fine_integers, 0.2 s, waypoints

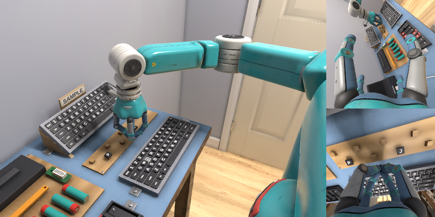R 497 -214 45, -1 1 -100, -85 -52 0, 4, tips 0 -9 121, 9 0 122, 0 9 121, -10 0 122. L 438 201 261, 27 -80 -53, -94 -12 -31, 126, tips 0 73 123, 73 0 123, 0 -73 123, -73 0 123. Base. Camera 190 218 501, 36 -73 -58, -89 -45 2
49690,-21385,4470,-27389,15337,126,420,0,-856,12110,920,0,12193,0,904,12125,-988,0,12215,43846,20081,26122,16836,-17660,12280,12610,0,7273,12311,7281,0,12307,0,-7281,12307,-7281,0,12308,0,0,0

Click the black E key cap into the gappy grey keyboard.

47797,-20395,4769,-30919,5129,73,0,0,-565,11992,114,0,11714,0,209,11730,-91,0,11715,43781,20044,26089,16833,-17664,12291,12610,0,7274,12311,7282,0,12307,0,-7282,12307,-7282,0,12307,15,0,0
